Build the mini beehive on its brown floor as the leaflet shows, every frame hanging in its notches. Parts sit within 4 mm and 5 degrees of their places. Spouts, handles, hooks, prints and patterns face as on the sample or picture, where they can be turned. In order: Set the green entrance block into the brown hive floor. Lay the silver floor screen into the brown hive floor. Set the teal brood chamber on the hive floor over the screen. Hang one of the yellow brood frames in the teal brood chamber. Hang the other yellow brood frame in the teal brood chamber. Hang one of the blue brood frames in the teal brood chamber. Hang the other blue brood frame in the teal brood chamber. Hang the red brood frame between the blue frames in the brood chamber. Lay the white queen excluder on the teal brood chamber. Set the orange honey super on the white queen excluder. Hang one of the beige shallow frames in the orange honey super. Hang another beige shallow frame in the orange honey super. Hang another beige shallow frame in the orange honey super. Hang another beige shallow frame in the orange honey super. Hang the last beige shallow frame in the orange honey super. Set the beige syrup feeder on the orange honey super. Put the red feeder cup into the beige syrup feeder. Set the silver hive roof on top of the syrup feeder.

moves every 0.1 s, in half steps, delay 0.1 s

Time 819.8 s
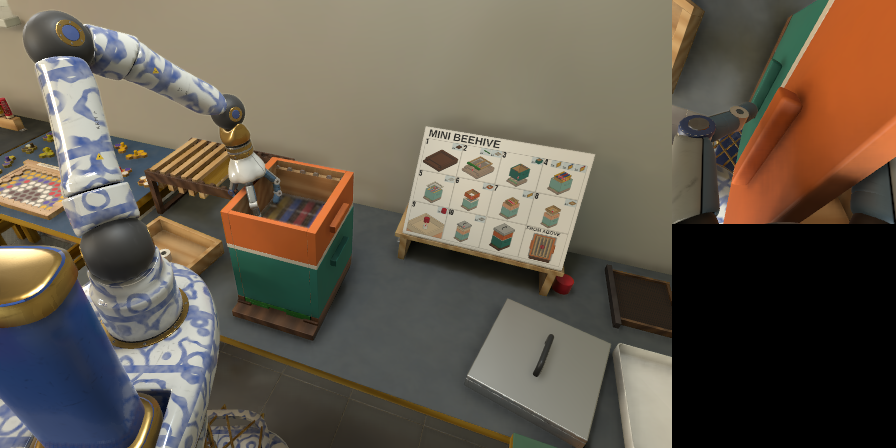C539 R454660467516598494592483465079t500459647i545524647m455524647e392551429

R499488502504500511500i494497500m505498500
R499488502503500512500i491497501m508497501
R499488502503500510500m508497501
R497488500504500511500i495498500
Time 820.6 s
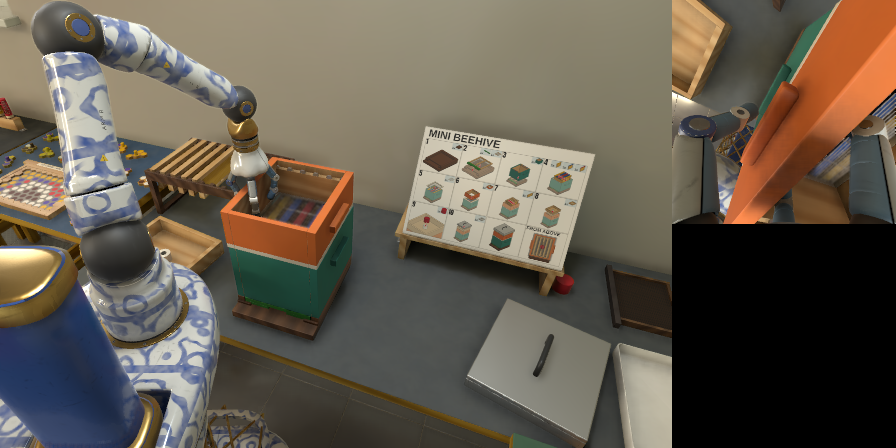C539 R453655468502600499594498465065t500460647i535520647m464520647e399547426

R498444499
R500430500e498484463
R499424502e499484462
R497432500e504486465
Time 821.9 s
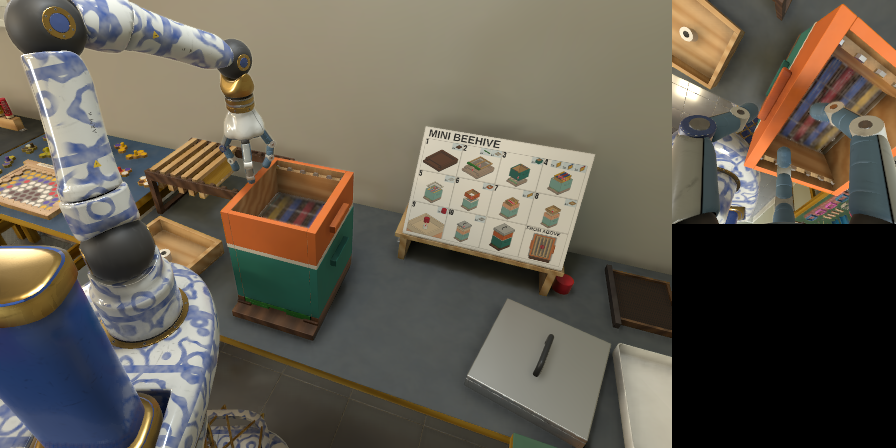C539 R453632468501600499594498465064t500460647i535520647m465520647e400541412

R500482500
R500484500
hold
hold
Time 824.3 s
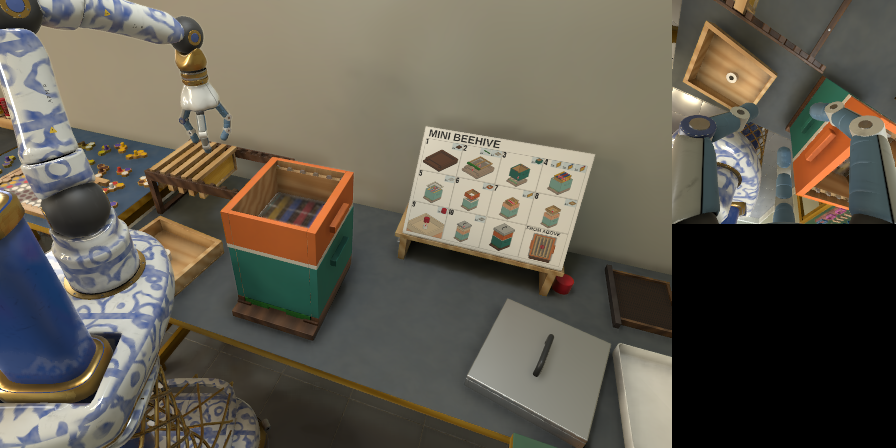C539 R422629496501600499594499465064t500460647i535520647m465520647e370540439

R490534553t500513500i490494500m511494500
R485548569500500503500t500511500i490494500m510494500
R479558580502500504500t500507498i491495497m510494497
R478560581t500502500i499499500m502499500
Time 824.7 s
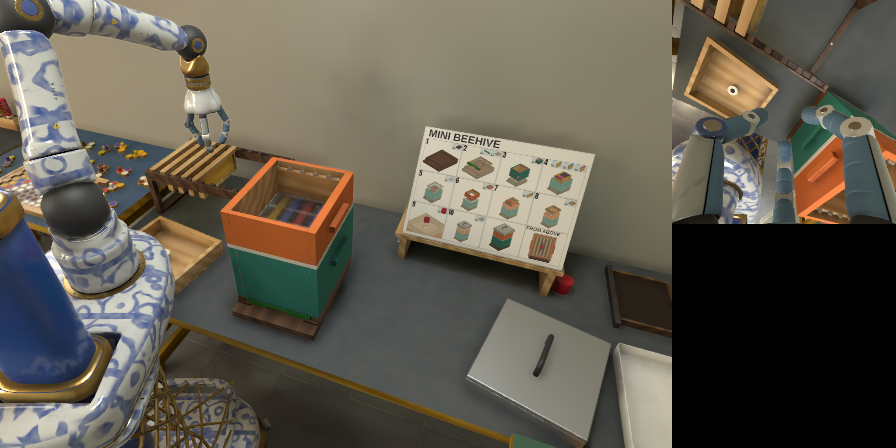C539 R419637508500600499593499464040t500473647i525514647m475514647e367546452

R478558581503502502500t500503499i497498499m504498499
R478558581505502504500t500511496i487493495m513493494
R477560583505500504500t500500501i500500501m500500501
R476560580503500502500t500497501i502501501
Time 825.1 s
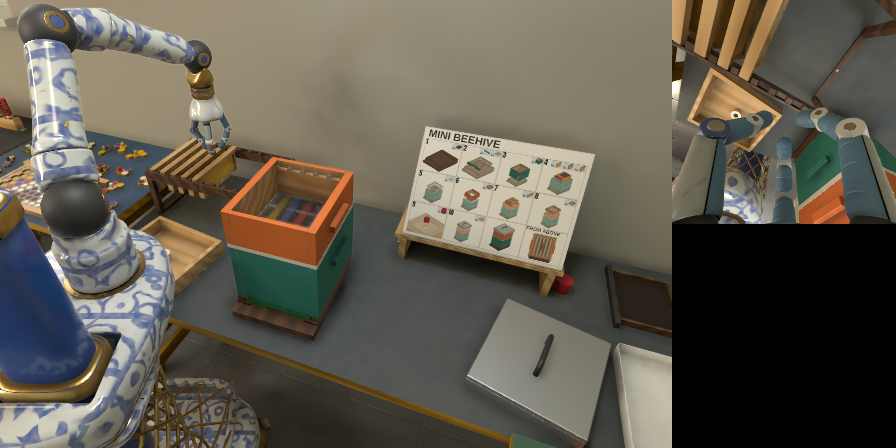C539 R414651528498600500593502463021t500481644i516509643m485509643e365559471

R476560580503500502500i506503503
R476560580505500504500m496502501e503564555
R478558579505502504500
R480556573503502502500
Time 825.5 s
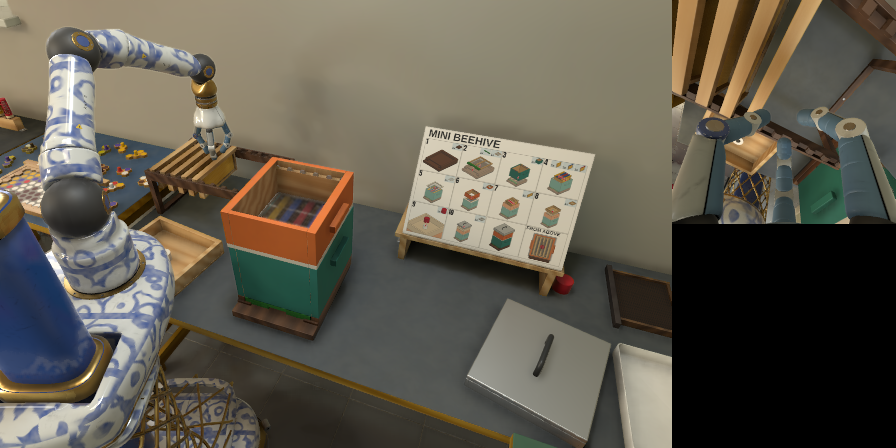C539 R410662543496600501593504463034t500474646i522512646m478513647e366570481

R486546555503500502500
R490532536
R493514515
R499502504
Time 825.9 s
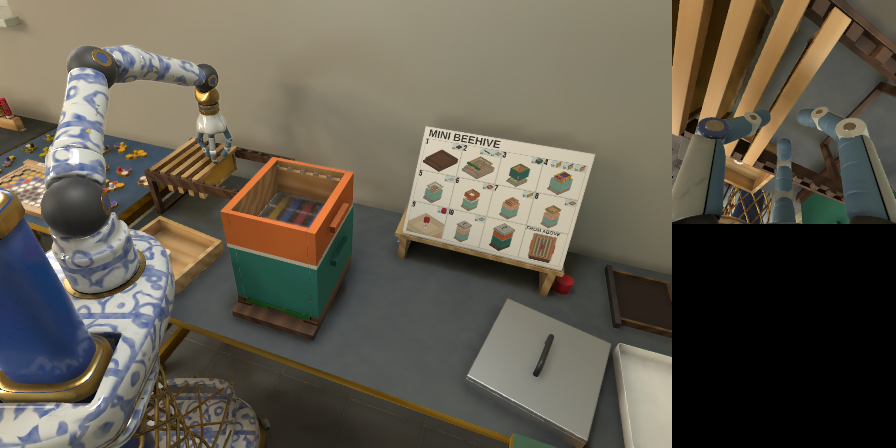C539 R408671554495600502593505463035t500474646i522512646m478513647e368581488

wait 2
R500500500
hold
R500504500
R500510503
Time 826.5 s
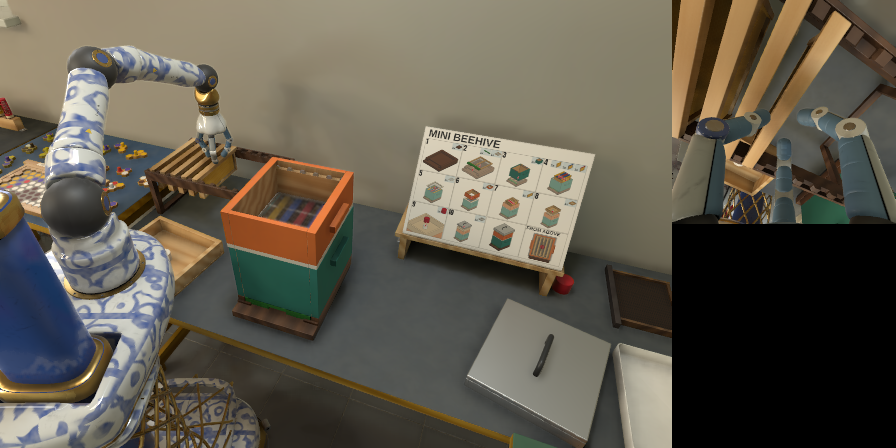C539 R408671554495600502593505463035t500474646i522512646m478513647e368581488

R500520503
R499530502
R500528500t500504500i496498500m504497500
R500514500
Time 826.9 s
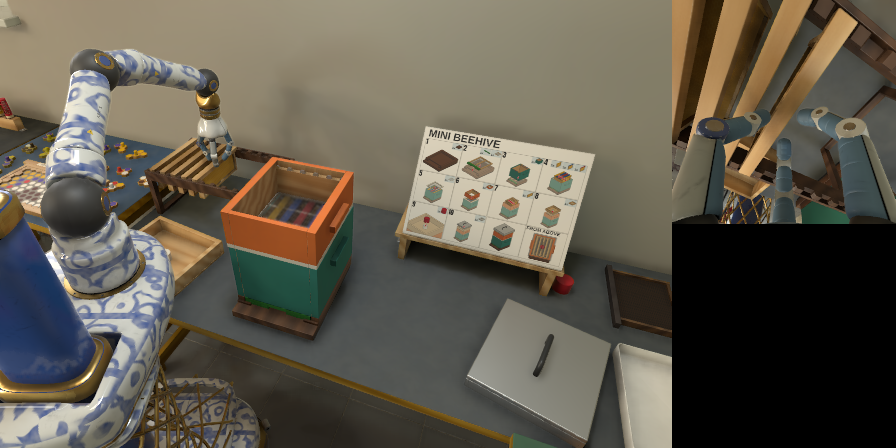C539 R408676554495600502593505463035t500474646i522512646m478513647e369584490

R500504500t500504500i496498500m504497500
Rt500499500i496498500m505497500
Rt500499500i496497500m505497500
Rt500502499i499499499m502499499
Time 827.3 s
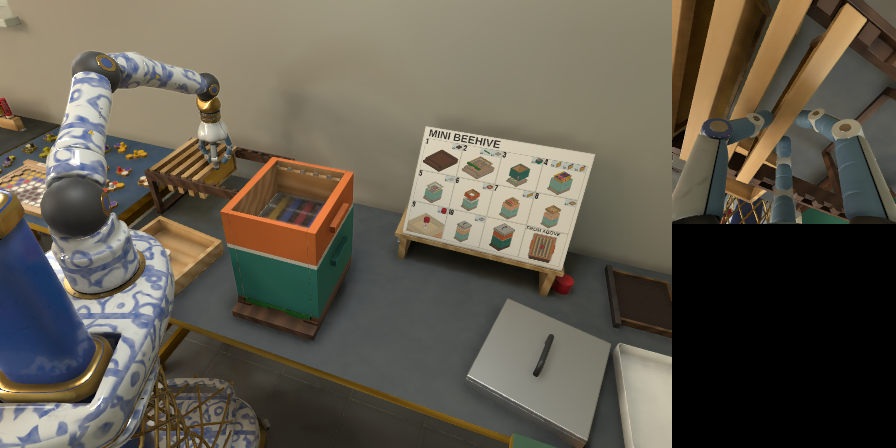C539 R408677554495600502593505463028t500477647i519511647m481511647e369584490

Rt500507498i496497498m504498497
R500492500t500509497i492495495m508495495
R501478498499500502500t500510497i490494495m510494495
R500454497
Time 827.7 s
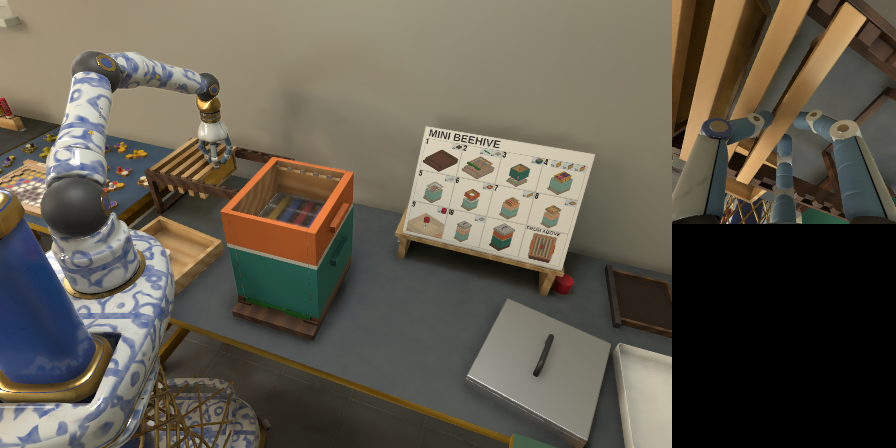C539 R408677554495600502593505463023t500478646i516510646m485510646e369584490

R500426497
R501406498
R503398500
R513404487e501464478
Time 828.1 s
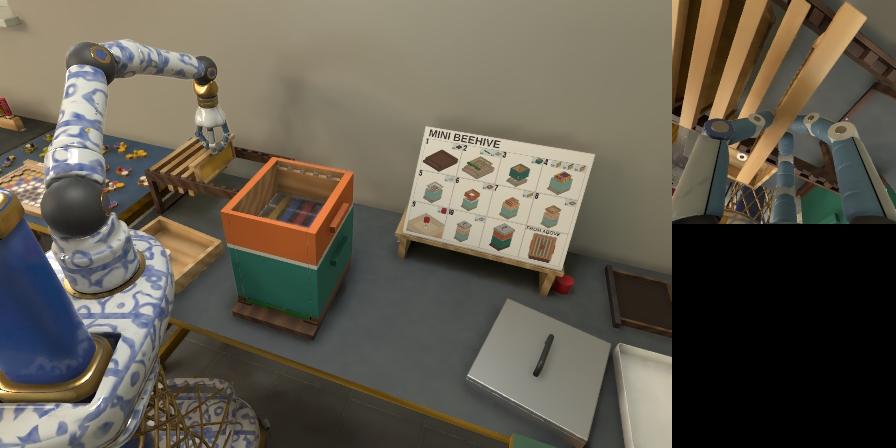C539 R408660554495600502593506463018t500478647i512509644m489510645e370575485

R531418463
R550432445
R562442432
R567450425
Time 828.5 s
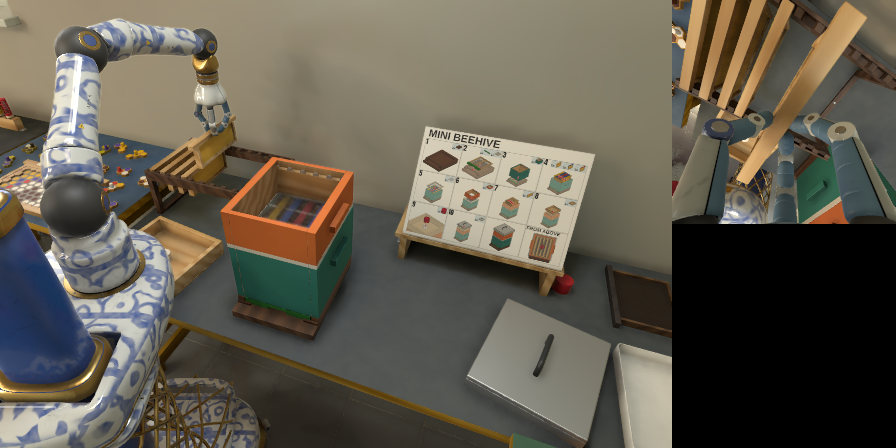C539 R414645547495600502593506463018t500478647i511509644m489510645e371568480

R567456423498498499500
R567458423
R567458423
R568456424
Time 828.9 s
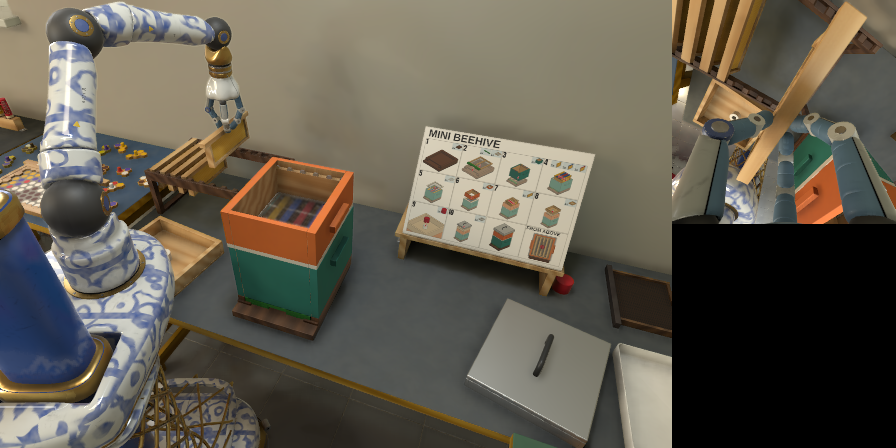C539 R429634529494600502593506464018t500478647i511509644m489510645e377556469

R568454424
R567452425
R564448426497498500500e525482474
R563446427e525486477
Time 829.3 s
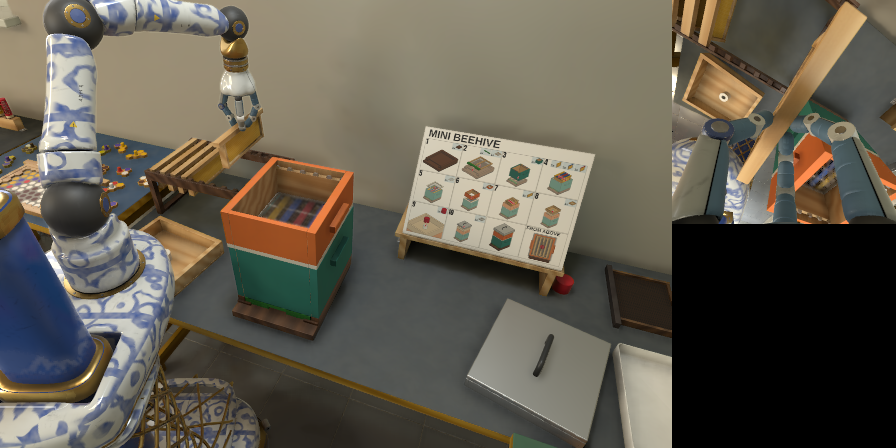C539 R443624512494600502593506464018t500478647i511509644m489510645e383550462

R565448429
R567450425
R567456423
R568466421500498500500t500509496i496494497m504494497
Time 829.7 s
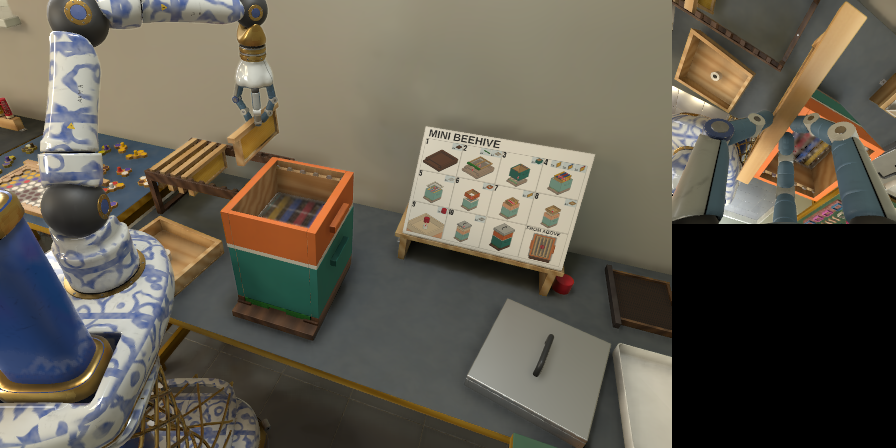C539 R457613496494600502593506465018t500478647i511509644m489510645e390548457

R571478421
R572488419
R572498416498500499500
R572508416
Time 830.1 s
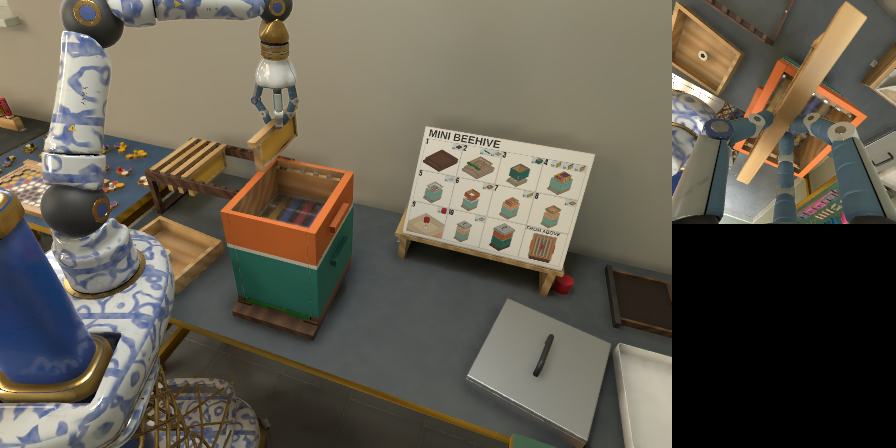C539 R472609479494600502594507466018t500478646i511509644m489509644e399548454

R570516418
R571520421
R568524421e556524500
R558526431
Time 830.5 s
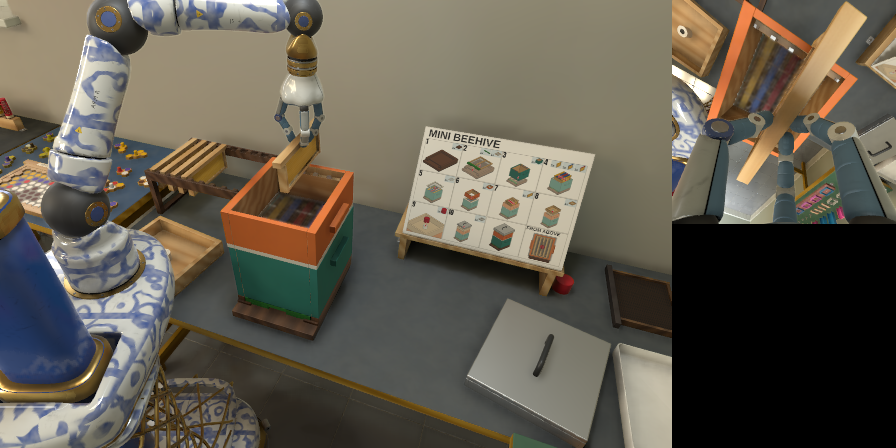C539 R487613461494600502594506466018t500478646i511509644m489509644e411552453

R541524453
R522516474
R507506490
R501500498
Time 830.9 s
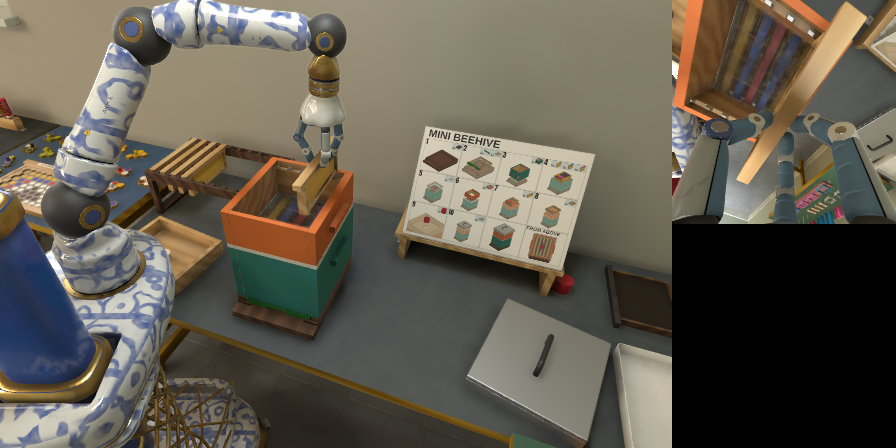C539 R494617452494600502594506465018t500478646i511509644m489509644e416554452

hold
hold
R494506505502500507500i497494497m503493497
R487514507506502512500
